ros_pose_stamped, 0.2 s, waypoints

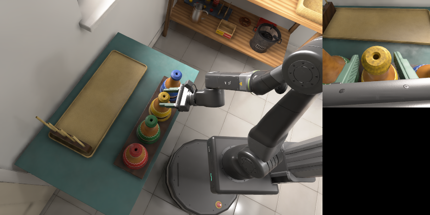R 412 -261 183, 80 -20 -56, -25 -97 0, 63. Base. Camera 524 130 991, -11 -39 -91, -99 -1 13
pose: {position: {x: 0.4117, y: -0.2612, z: 0.1833}, orientation: {x: 0.878, y: -0.110, z: 0.463, w: 0.059}}
gripper: {position: 0.0632}
base: {forward: 0.0000, left: 0.0000, turn_left: 0.000}

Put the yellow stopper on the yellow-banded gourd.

pose: {position: {x: 0.4117, y: -0.2612, z: 0.1831}, orientation: {x: 0.878, y: -0.110, z: 0.463, w: 0.057}}
gripper: {position: 0.0698}
base: {forward: 0.0001, left: 0.0001, turn_left: -0.001}
